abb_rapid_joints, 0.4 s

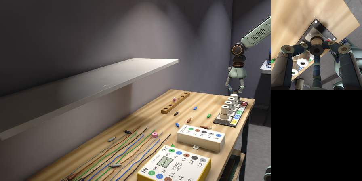R joints 4 -3 121 1 51 164, 347 -28 84, 0 0 -100, -98 -20 0, 30, tips 0 -23 146, 20 11 147, -19 12 146. Torso joints 164. Base. Camera 100 1254 514, 59 -75 -30, -80 -60 -9
MoveAbsJ [4.5,-2.5,120.6,0.8,50.7,163.8], vmax, fine, tool0;
g_MoveTo 29.6;
Set_thumb [0.0,-22.7,146.5];
Set_index [20.0,11.3,146.6];
Set_middle [-19.5,11.5,146.5];
Set_torso [163.7];
Set_base [0.0,0.0,0.0];

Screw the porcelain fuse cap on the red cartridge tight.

MoveAbsJ [4.2,-2.5,120.5,0.2,50.7,162.1], vmax, fine, tool0;
g_MoveTo 31.6;
Set_thumb [0.0,-25.0,146.6];
Set_index [22.1,12.0,146.7];
Set_middle [-21.4,12.6,146.6];
Set_base [-0.1,0.0,0.0];
